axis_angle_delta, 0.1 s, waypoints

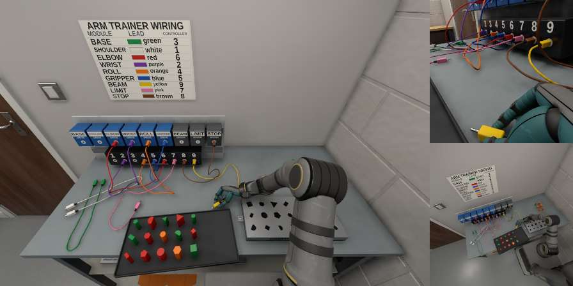R 418 142 11, -46 60 -66, 79 62 0, 2, tips 13 29 104, 13 50 105, 5 37 57. Base. Camera 25 158 667, 77 -1 -63, -1 -100 0

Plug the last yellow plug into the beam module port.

position: 0.8 -1.4 5.0; rotation: 0.66 0.06 -0.75 12.2; gripper: 0.0; thumb: 0.0 0.7 -0.3; index: 0.1 -0.7 -0.2; middle: 0.0 0.1 -0.2
base: 0.0 -0.1 0.0
